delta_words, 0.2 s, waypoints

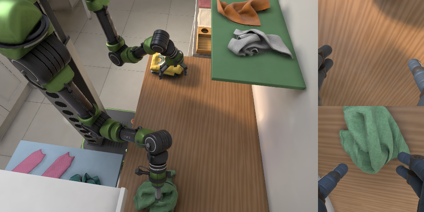R 3 818 116, 5 98 -17, 7 17 98, 76, tips 0 -45 146, 12 49 147, -12 47 147. L 75 775 661, 0 100 0, 99 0 11, 119, tips 0 69 145, 12 -67 147, -12 -68 146. Base. Camera 1766, 0 86 51, 100 0 0

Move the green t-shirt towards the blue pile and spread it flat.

R left 7 down 12 near 39 cw 8 tipright 1 close 6t500505500i500494500m500494500 L right 0 close 1t500499500i500500500m500500500 B500500500
